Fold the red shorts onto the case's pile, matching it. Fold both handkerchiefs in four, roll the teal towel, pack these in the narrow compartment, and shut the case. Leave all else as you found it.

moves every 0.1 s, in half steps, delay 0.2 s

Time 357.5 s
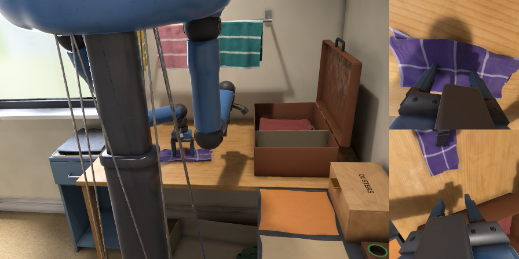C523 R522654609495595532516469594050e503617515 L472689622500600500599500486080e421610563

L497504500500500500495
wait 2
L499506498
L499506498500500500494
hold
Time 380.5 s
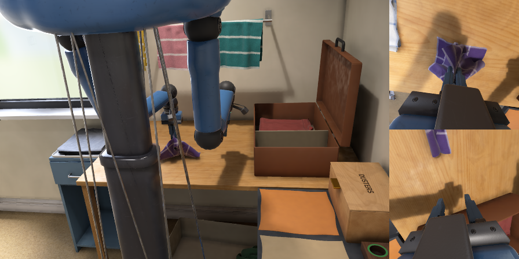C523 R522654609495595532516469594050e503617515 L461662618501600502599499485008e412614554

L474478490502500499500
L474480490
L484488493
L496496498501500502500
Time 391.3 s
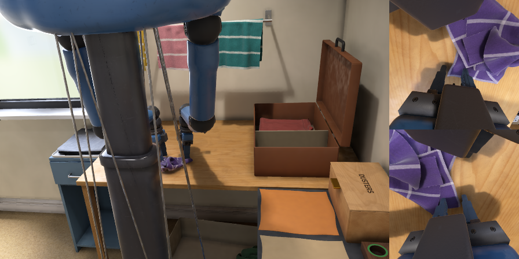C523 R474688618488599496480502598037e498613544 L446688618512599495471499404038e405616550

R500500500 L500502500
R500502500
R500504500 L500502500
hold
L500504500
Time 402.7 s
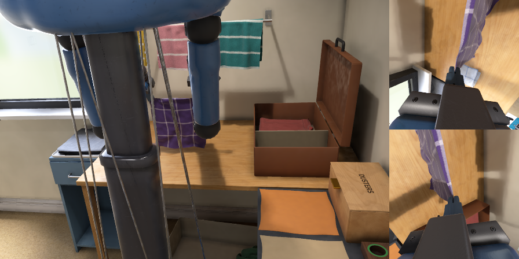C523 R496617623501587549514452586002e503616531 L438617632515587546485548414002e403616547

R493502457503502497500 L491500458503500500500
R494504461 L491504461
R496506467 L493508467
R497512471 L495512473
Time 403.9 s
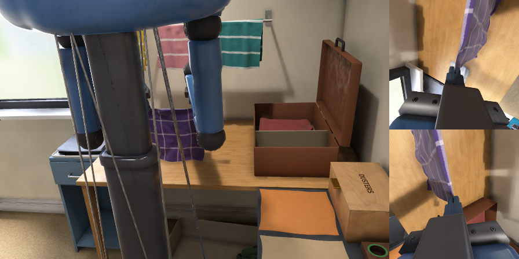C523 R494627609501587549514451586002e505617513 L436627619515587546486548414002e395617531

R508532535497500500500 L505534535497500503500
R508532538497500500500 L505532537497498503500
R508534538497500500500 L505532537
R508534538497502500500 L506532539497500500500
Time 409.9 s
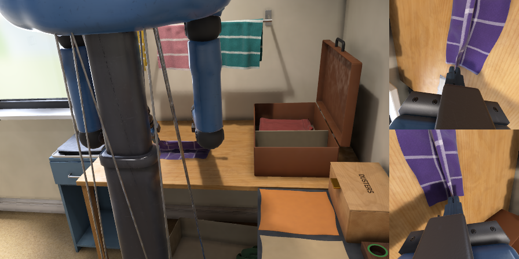C523 R496673622501587549514452586002e505617514 L439673632515587547486549414002e396617531

R498522478502500499500 L495520478502500499500
R499522480 L496522480
R499524480 L496524483
R497524484 L496524485
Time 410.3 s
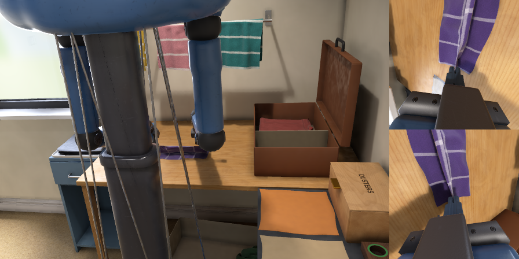C523 R496678617501587550514451586002e505617509 L438678627515587548486550414002e394617527

R500524490 L495524488
R499524493 L496524493
R501516494
L499506498
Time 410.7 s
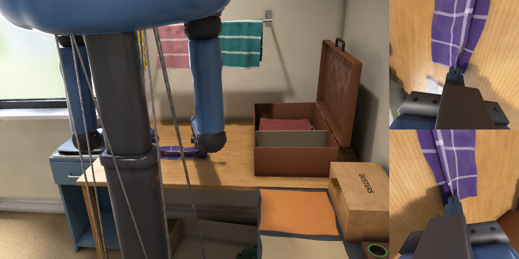C523 R495683614501587550514451586002e506617507 L437683624515586548486550415002e393616526

hold
hold
R502500499500500500510 L500498500500500500510
R502498499500500500516 L500498500500500500516
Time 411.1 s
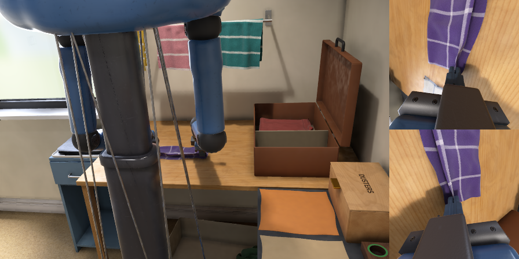C523 R495684614501587550514451586002e506617507 L437684623515586548486550415002e393616526

L499498498
R499498498500502500523 L499496498501498502516
R499496498 L499496498
R499496496500500500506 L500496497500500500506
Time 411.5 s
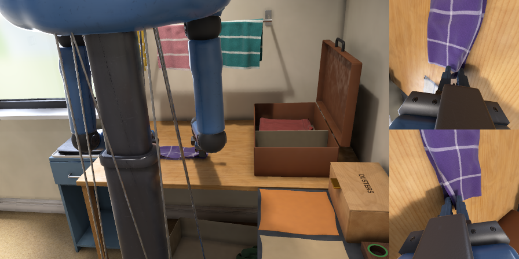C523 R495684614501587550514451586025e506616507 L437684623515586548486550415025e392616525

R499496496 L499496496
R499496496500500500507 L499496496500500500507
R500496497 L499496496
R499496496 L499496496
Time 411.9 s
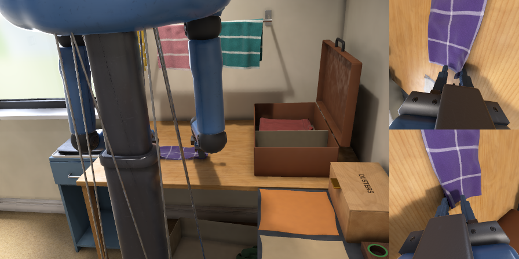C523 R495683613501587550514451586038e506616506 L437683622515586548486550415038e392616524

R499488493 L499490493
R498482488 L498482488
R497480484 L497478484
R500478484500500500503 L497478484500500500503
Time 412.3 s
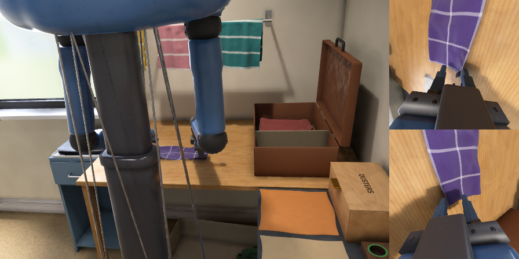C523 R495681611501587550515451586038e506616504 L436681621515586548486550415038e391616523

R507470486 L495472488
R516464484 L494464489
R520462486 L494460489
R518464487 L494464489
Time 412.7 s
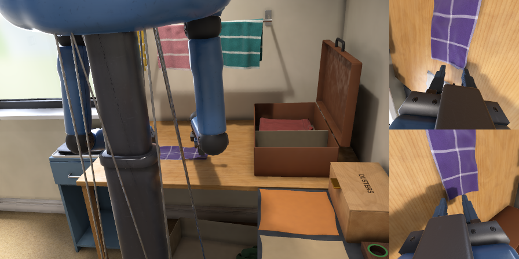C523 R496674608501587550515451586041e507615500 L435674618515586548486550415041e389615519

R512478490 L496478495
hold
hold
hold
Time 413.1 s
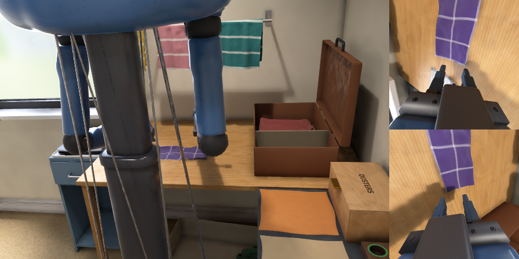C523 R499669606501587550515451586041e506615497 L435669616515586548486550415041e388615518

hold
R518476500 L517500502495486497500
R538454499 L537502503491472495500
R547446500 L545504504491468495500
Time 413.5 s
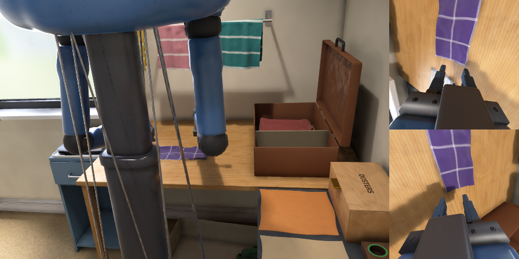C523 R500667606501587550514451586041e506615497 L436669617513587548490549413041e388615519

R548448502 L544504505489466493500
R548450502 L544502505489466493500
R548454502 L542504504489468493500
R552460503502500499500 L542504504489468493500
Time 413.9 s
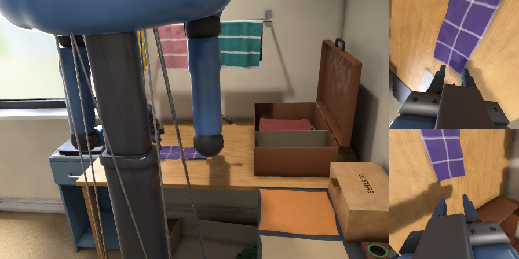C523 R511656606501587550514451586041e502615498 L446670618506590543515542411041e393617529

R555466504 L542502504489468493500
R559468506502500499500 L545502504489468493500
R562470506502500499500 L545504504489466493500
R562474506502500499500 L545504504489466493500
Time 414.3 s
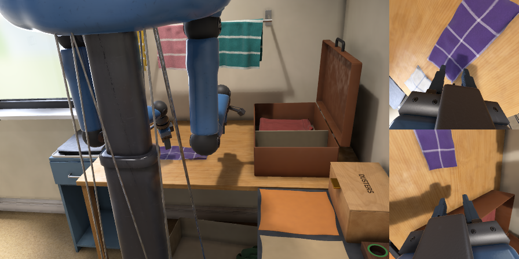C523 R523648607501586551514449585041e500616503 L455671619500593537539534414041e400617539

R560474507502500499500 L545502504489468493500
R559472506502500499500 L544502503489468493500
R559472506502500499500 L544504503489468493500
R560472507504500499500 L544504503489468493500
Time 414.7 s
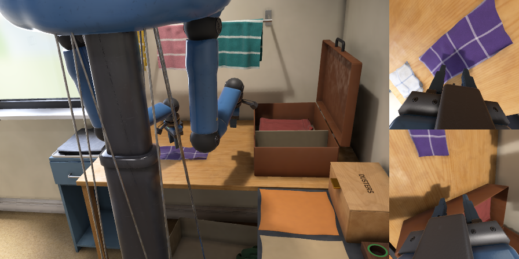C523 R537642608501585552513448585041e501617511 L465672620497596529561525425041e410616547

R556474505 L544502503489468493500
R534484503 L545502504489466493500
R511494501 L545502504489466493503
L545502501489468493500
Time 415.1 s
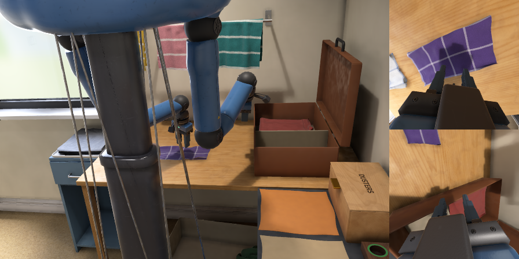C523 R548637610501584554513447584041e504617518 L475673621495598520580516442041e419613555

L544502503491468492500
L545502504491468492500
L547502503489468493500
L544506503489470493500
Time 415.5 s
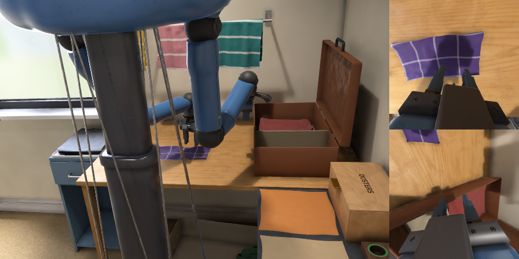C523 R548636610502584554513447584041e504617518 L486674622497599510593507465044e427608562

L541512502492476494500
R500500500 L535518502495484497500
L530524501497490497500
L523530502499494498500
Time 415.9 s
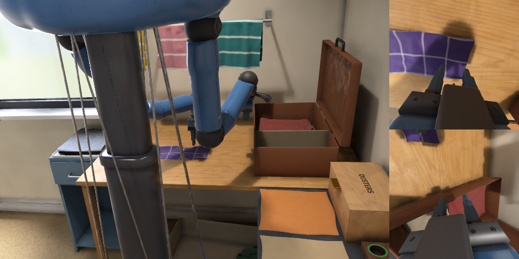C523 R548637610502584554513447584041e504617518 L494676622498600504598503480044e435603568

L520532502
L514528501
L507524502
L503518500
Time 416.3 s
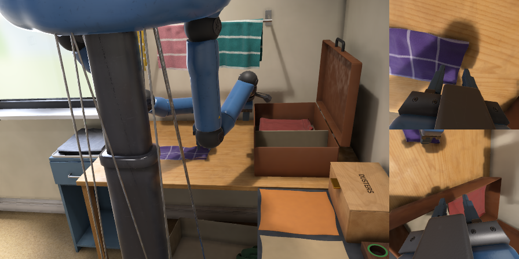C523 R548637610502584554513447584041e504617518 L498683622499600504598502483044e441598572

L500514500
L500508500
hold
hold
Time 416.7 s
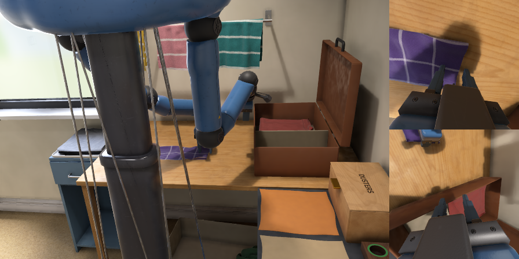C523 R548637610502584554513447584041e504617518 L499687623499600504598502482044e443596574

hold
L499502498
hold
L500502500
L500502500
L500502500
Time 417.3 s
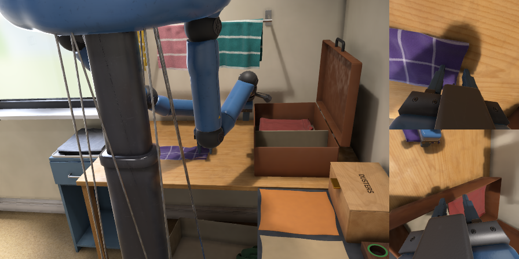C523 R548637610502584554513447584041e504617518 L499687622499600504598502482044e443596574

L500504500
hold
L500502500
hold
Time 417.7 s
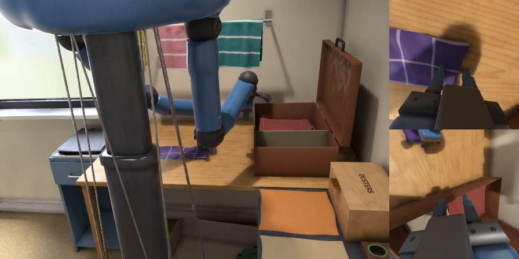C523 R548637610502584554513447584041e504617518 L499688622499600504598502482044e444595574

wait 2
L500500500
L500502500
L500502500
L500502500
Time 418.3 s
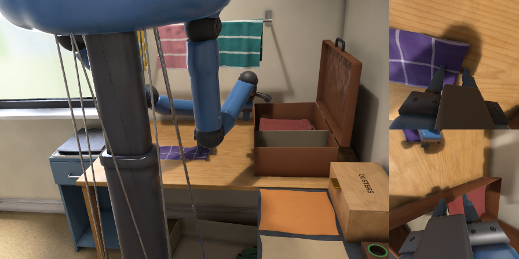C523 R548637610502584554513447584041e504617518 L499688623499600504598502482044e444595574

L500502500
hold
L499502498
hold
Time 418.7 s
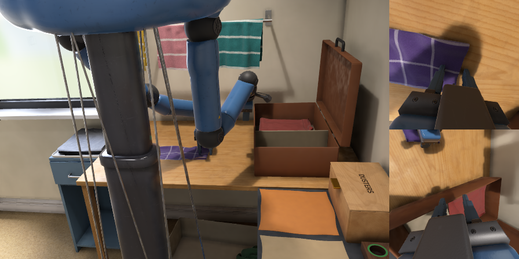C523 R548637610502584554513447584041e504617518 L499689623499600504598502482044e445594575

L499502498
hold
hold
L498502501500500500494
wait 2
L499502498
L499504498
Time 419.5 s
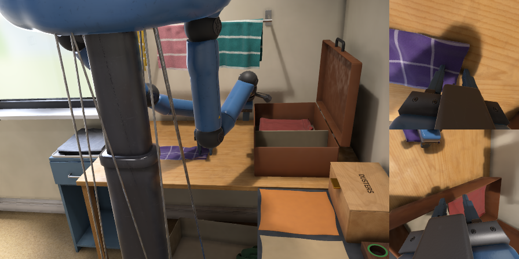C523 R548637610502584554513447584041e504617518 L499689623499600504598502482038e445594575

hold
L499504498500500500494
hold
hold
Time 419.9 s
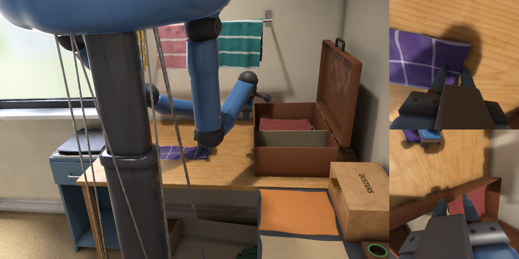C523 R548637610502584554513447584041e504617518 L499689623499600504598502482032e445594575

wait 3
L500506500
hold
hold
L500504500
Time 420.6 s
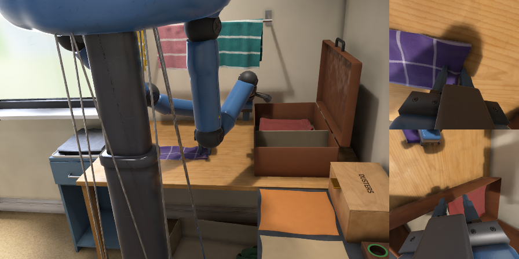C523 R548636609502584554513447584041e504617518 L499689623498600504598502482032e445593575

hold
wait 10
L500506500
hold
L500504500
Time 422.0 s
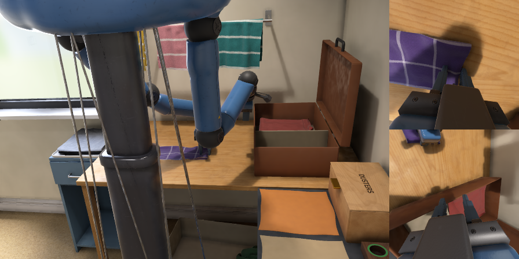C523 R548636610502584554513447584041e504617518 L499689623498600504598502482032e445593575

hold
hold
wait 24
L500506500500500497493
hold
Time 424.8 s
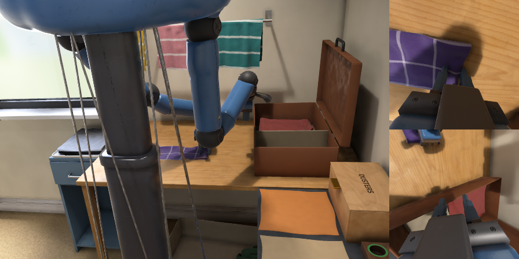C523 R548637610502584554513447584041e504617518 L499689623498600504598502482032e445593575

L499504498500500500500
hold
hold
hold
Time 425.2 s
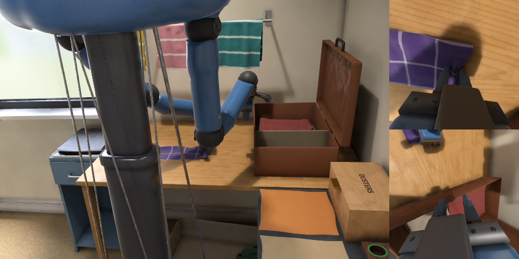C523 R548637610502584554513447584041e504617518 L499689623498600504598502482025e445594575

L499506498502500499494
hold
L500504497
hold
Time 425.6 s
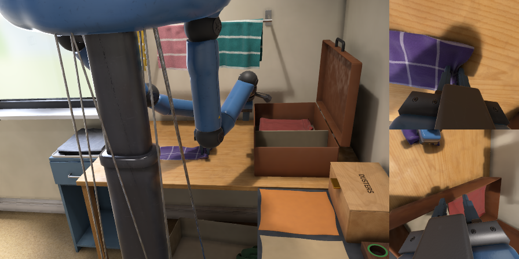C523 R548636609502584554513447584041e504617518 L499689623499600504598502482019e445594575

L500504500499500498494
L500506500
L499506498500500500500
L499504498
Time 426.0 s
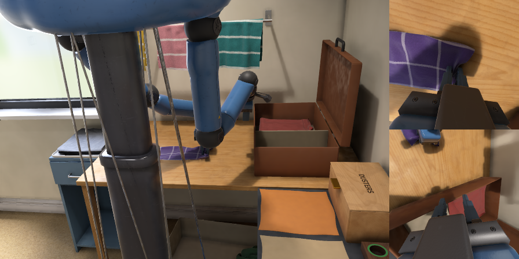C523 R548637610502584554513447584041e504617518 L499689623499600504598502482014e445594575

L499504498500500500493
L499504498500500500493
hold
hold
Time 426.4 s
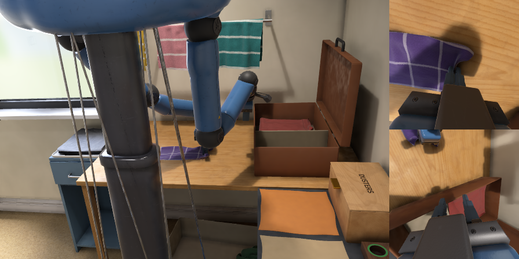C523 R548637610502584554513447584041e504617518 L499689623499600504598502482005e445594575

hold
hold
L499506498
hold
L499504498
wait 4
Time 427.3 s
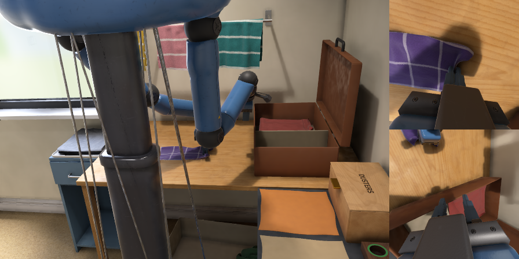C523 R548637610502584554513447584041e504617518 L499689623499600504598502482005e445594575

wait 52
L499502498
L499500498
L499498498
L497498500500500500495
hold
